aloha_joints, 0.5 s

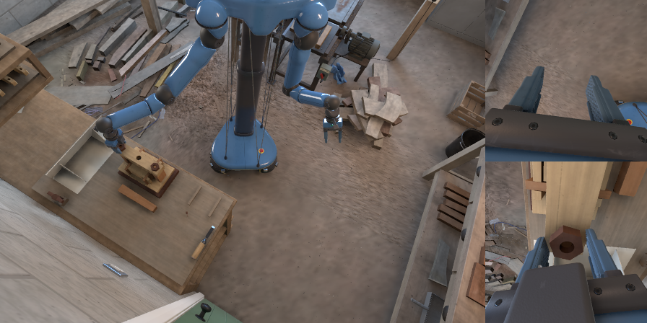R joints 56 47 52 -1 -98 -132, 424 -722 1063, 0 -2 -100, 97 -24 0, 54. L joints 34 -5 134 4 -97 133, 419 420 1118, 49 24 -84, -16 -92 -35, 60. Torso joints 831. Base. Camera 1107 -163 2443, -39 6 -92, 3 100 5
[0.587, -0.082, 2.347, 0.078, -1.690, 2.329, 0.64, 0.971, 0.816, 0.912, -0.011, -1.715, -2.299, 0.58, 0.831, 0.000, 0.000, 0.000]

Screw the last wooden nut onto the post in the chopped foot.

[0.587, -0.082, 2.347, 0.078, -1.690, 2.329, 0.64, 0.971, 0.817, 0.912, -0.010, -1.715, -2.314, 0.15, 0.831, 0.000, 0.000, 0.000]
